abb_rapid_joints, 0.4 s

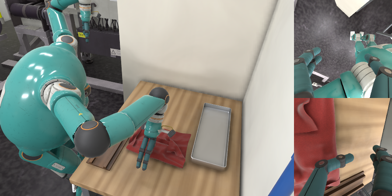R joints 91 103 -64 121 -84 106 -12, 360 -438 903, -24 -33 -91, -53 -74 41, 46, tips 0 14 129, 12 78 144, -12 76 145. L joints 104 128 -28 134 -30 113 -39, 197 328 1101, -10 -1 -99, -1 -100 1, 106, tips 0 62 145, 12 -61 146, -12 -61 146. Torso joints 385. Base. Camera 209 -950 1583, 21 77 -60, 97 -26 1
T_ROB_R: MoveAbsJ [90.8,102.7,-64.0,121.4,-84.1,105.6,-12.1], vmax, fine, tool0;
T_ROB_R: g_MoveTo 45.6;
T_ROB_R: Set_thumb [0.0,14.4,128.5];
T_ROB_R: Set_index [11.5,78.3,144.4];
T_ROB_R: Set_middle [-11.5,76.0,145.2];
T_ROB_L: MoveAbsJ [103.6,128.1,-28.0,133.6,-30.1,112.6,-38.7], vmax, fine, tool0;
T_ROB_L: g_MoveTo 106.5;
T_ROB_L: Set_thumb [0.0,62.2,145.3];
T_ROB_L: Set_index [11.5,-61.5,146.1];
T_ROB_L: Set_middle [-11.5,-61.3,146.3];
Set_torso [385.4];
Set_base [0.0,0.0,0.0];

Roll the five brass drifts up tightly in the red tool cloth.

T_ROB_R: MoveAbsJ [89.1,102.1,-64.7,121.5,-85.7,103.6,-11.7], vmax, fine, tool0;
T_ROB_R: g_MoveTo 47.9;
T_ROB_R: Set_thumb [0.0,14.9,128.4];
T_ROB_R: Set_index [11.5,79.1,144.1];
T_ROB_R: Set_middle [-11.5,78.7,144.2];
T_ROB_L: g_MoveTo 106.9;
T_ROB_L: Set_thumb [0.0,62.9,145.1];
T_ROB_L: Set_index [11.5,-60.9,146.5];
T_ROB_L: Set_middle [-11.5,-61.3,146.2];
Set_base [0.0,0.1,0.0];
